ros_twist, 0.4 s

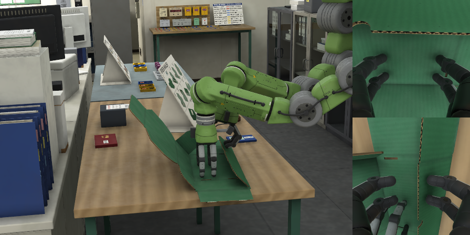R 542 -61 49, 25 -1 -97, -97 4 -25, 45, tips 18 -30 131, 18 31 130, -18 31 130, -18 -30 131. L 597 62 17, 1 0 -100, 3 100 0, 81, tips 19 48 147, 18 -48 147, -18 -48 147, -18 48 147. Base. Camera 790 1611 605, -6 -96 -26, -100 8 -4

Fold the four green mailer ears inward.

right_twist: {linear: {x: -0.142, y: -0.128, z: -0.019}, angular: {x: 0.08, y: 0.37, z: 0.00}}
right_gripper: {position: 0.042}
right_thumb: {thumb_x: 0.000, thumb_y: 0.000, thumb_z: 0.000}
right_index: {index_x: 0.000, index_y: 0.000, index_z: 0.000}
right_middle: {middle_x: 0.000, middle_y: 0.000, middle_z: 0.000}
right_ring: {ring_x: 0.000, ring_y: 0.000, ring_z: 0.000}
left_twist: {linear: {x: -0.001, y: 0.000, z: 0.001}, angular: {x: 0.00, y: 0.00, z: 0.00}}
left_gripper: {position: 0.081}
left_thumb: {thumb_x: 0.000, thumb_y: 0.000, thumb_z: 0.000}
left_index: {index_x: 0.000, index_y: 0.000, index_z: 0.000}
left_middle: {middle_x: 0.000, middle_y: 0.000, middle_z: 0.000}
left_ring: {ring_x: 0.000, ring_y: 0.000, ring_z: 0.000}
cmd_vel: {linear: {x: 0.000, y: 0.000}, angular: {z: 0.000}}
